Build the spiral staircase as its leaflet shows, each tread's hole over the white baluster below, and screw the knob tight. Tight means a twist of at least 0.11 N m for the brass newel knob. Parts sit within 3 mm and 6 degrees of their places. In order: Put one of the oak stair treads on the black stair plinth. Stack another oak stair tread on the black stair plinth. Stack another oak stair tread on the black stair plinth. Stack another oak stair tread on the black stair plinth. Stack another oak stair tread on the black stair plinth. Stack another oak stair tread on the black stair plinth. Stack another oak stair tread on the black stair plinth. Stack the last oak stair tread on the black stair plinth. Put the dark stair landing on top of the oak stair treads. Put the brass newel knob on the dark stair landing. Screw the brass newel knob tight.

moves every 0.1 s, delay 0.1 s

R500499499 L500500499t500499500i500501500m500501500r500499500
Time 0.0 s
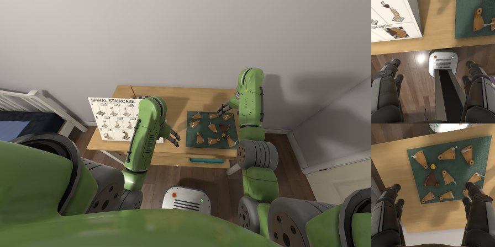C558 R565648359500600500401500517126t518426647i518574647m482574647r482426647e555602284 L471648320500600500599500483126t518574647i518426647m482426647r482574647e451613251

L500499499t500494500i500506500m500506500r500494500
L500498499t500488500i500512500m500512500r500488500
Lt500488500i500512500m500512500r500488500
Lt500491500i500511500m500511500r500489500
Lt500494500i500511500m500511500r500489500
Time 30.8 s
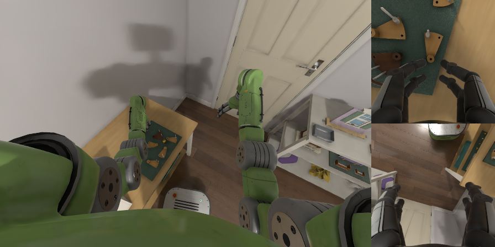C558 R565649358500600500401500517126t518426647i518574647m482574647r482426647e556602283 L421704368486598489405490531027t519521646i518478647m482479646r482521646e444632300

L501517499t500498500i500502499m500502500r500498500
L501513499t500497499i500507498m500506498r500494498
L500508499t500499500i500502500m500502500r500498500
L500503499t500496499i500506498m500506498r500494498
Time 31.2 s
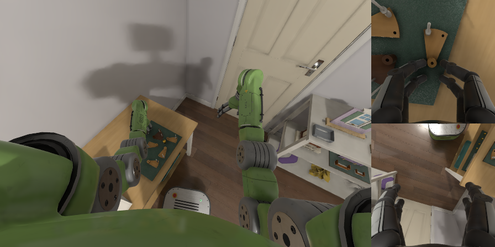C558 R565649358500600500401500517126t518426647i518574647m482574647r482426647e556602283 L421712369486599490405490531022t519519646i518481646m482482646r482518646e443632301

Lt500491497i500512496m500512496r500488496
L500501498t500488496i500517494m500516495r500484494
Lt500503501i500496502m500497502r500502502
Lt500504502m500497504r500503504
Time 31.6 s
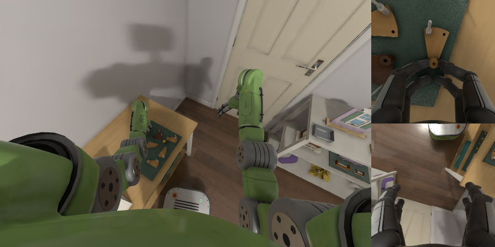C558 R565649359500600500401500517126t518426647i518574647m482574647r482426647e556602283 L421712369486599490405490530013t519515645i518486644m482493642r482507642e443632301

Lm500497504r500504504
Lm500500502r500499502
Lm500502501r500496500
Lm500503501r500495500
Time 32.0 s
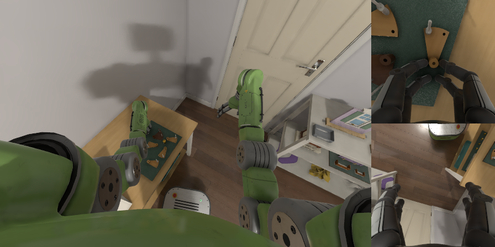C558 R565649359500600500401500517126t518426647i518574647m482574647r482426647e555603284 L421712369486599490405490531022t519519647i518481647m482490646r482512647e443632301

Lm500503501r500495500
Lm500503501r500495500
Lm500504500r500496500
Lt500499500i500501500m500503500r500499500
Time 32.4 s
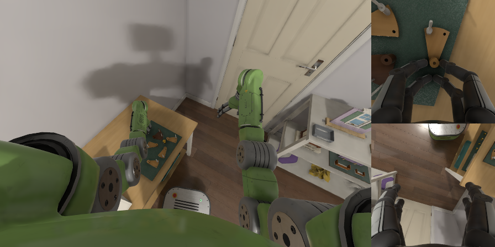C558 R565649359500600500401500517126t518426647i518574647m482574647r482426647e555603284 L421712369487599491405490531022t519519647i518481647m482491647r482506647e443632301

Lt500492497i500511496m500511495r500490495
Lt500484494i500522491m500521489r500480489
Lt500480492i500527487m500528484r500473484
Lm500526485
